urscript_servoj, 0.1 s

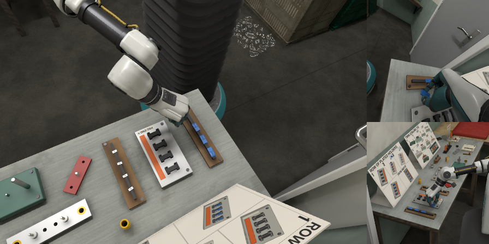R joints -19 64 108 86 -46 -42, 362 -387 54, 3 4 -100, 69 72 6, 2, tips 15 33 124, 16 58 125, 6 44 66, -10 41 59, -21 40 53. Torso joints 397. Base. Camera 625 -629 684, -33 35 -88, 62 78 8
servoj([-0.3264, 1.1235, 1.8807, 1.5081, -0.8039, -0.7411])
rq_move(248)
set_thumb([0.015, 0.033, 0.124])
set_index([0.016, 0.058, 0.125])
set_middle([0.006, 0.044, 0.066])
set_ring([-0.010, 0.041, 0.059])
set_little([-0.021, 0.040, 0.053])
set_torso([0.397])
set_base([0.000, 0.000, 0.0000])

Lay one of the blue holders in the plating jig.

servoj([-0.4929, 1.2370, 1.9373, 1.3460, -0.5364, -0.3966])
rq_move(255)
set_thumb([0.015, 0.040, 0.122])
set_index([0.017, 0.051, 0.123])
set_middle([0.006, 0.045, 0.064])
set_ring([-0.011, 0.042, 0.058])
set_base([0.000, 0.000, 0.0001])
